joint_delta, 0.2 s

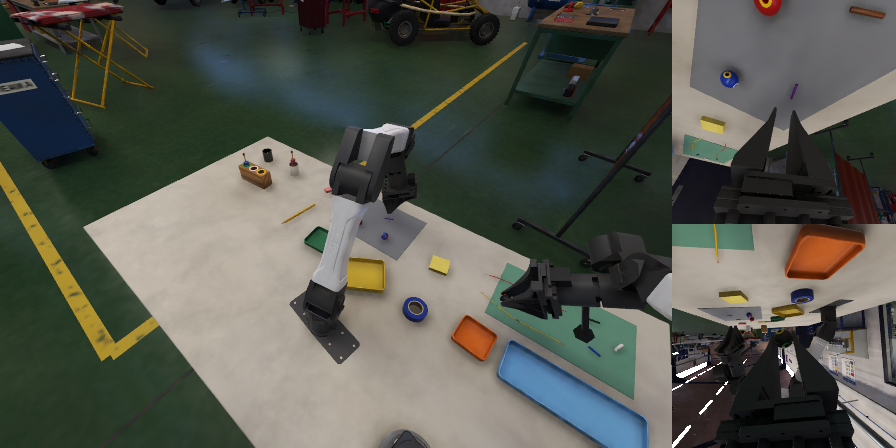R joints 33 26 82 56 36 -77, 362 34 117, -31 77 -56, -90 -43 -9, 22. L joints -21 31 78 68 72 -73, 447 431 59, 16 -27 -95, 81 59 -3, 20. Camera -107 61 647, 46 53 -72, 75 -66 0

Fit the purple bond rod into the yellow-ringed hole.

R500500500500500500490 L499504508489500498500
